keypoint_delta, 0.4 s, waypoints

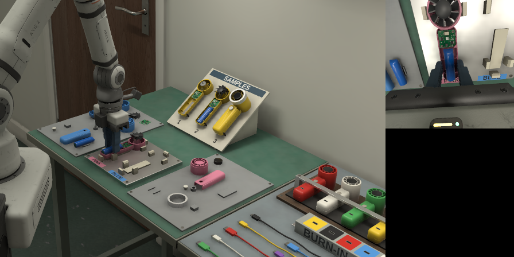R -213 902 1651, 1 100 0, 67 0 -75, 27. Base. Camera 942, 1 45 89, 100 -2 0

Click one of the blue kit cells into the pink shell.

R500494500503499497497499504 B500500500
